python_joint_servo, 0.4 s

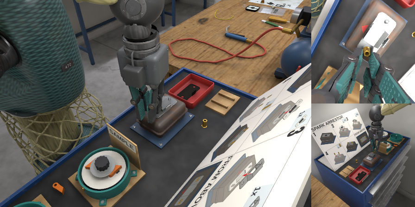R joints 158 18 19 105 -27 -61 111, 692 -205 93, 1 0 -100, 100 6 1, 14. Torso joints 484. Camera 894 -517 438, -38 64 -67, 88 47 -5
arm.servo_j([2.765, 0.322, 0.324, 1.827, -0.467, -1.072, 1.943])
arm.gripper.move(0.014)
torso.move(0.484)

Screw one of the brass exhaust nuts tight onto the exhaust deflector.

arm.servo_j([2.731, 0.375, 0.387, 1.811, -0.539, -1.111, 1.706])
arm.gripper.move(0.000)
